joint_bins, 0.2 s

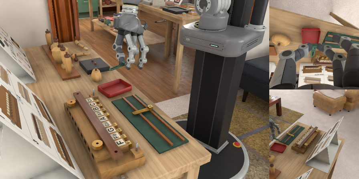R joints 95 62 94 135 -91 68 -64, 479 -127 119, 25 10 -96, 8 99 12, 9, tips 0 -16 175, 30 60 178, 0 17 177, -30 61 178. Torso joints 719. Camera 1088 528 476, -63 -62 -48, -71 71 1

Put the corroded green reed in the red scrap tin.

121 129 119 125 123 124 132 0 128 128 128 128 128 128 128 128 128 128 128 128 128
